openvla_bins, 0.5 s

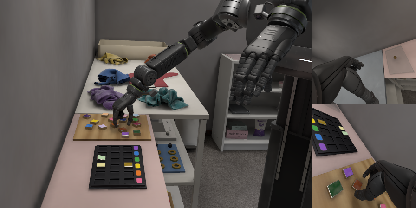R -126 75 1248, -5 94 32, -85 12 -50, 25, tips 12 14 105, 13 65 106, 6 37 62, -8 34 55, -18 33 50. L 170 -22 583, -5 95 32, 75 -18 64, 81, tips 13 10 103, 18 -89 104, 3 -90 105, -11 -90 102, -24 -88 86. Base. Camera 519, 5 -95 -32

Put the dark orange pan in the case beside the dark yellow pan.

128 133 130 128 128 127 70 128 130 128 128 126 128 128 128 128 128 128 128 128 128 128 128 128 128 128 128 128 255 128 128 128 128 128 128 128 128 128 128 128 128 128 128 128 128 128 128
